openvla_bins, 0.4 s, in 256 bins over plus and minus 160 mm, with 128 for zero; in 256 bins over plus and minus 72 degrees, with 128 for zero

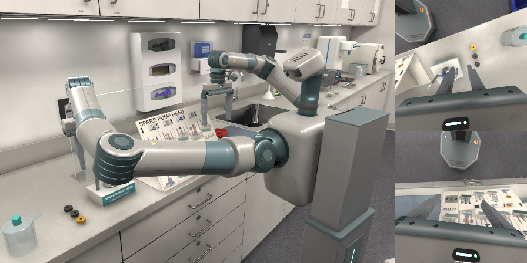R 84 -52 1275, 0 94 34, -79 20 -57, 128. L -364 110 986, 0 94 34, -78 21 -59, 39. Base. Camera 615, 0 -94 -34

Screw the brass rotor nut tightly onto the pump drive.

128 128 128 128 128 128 255 115 190 105 128 117 124 78 128 128 128
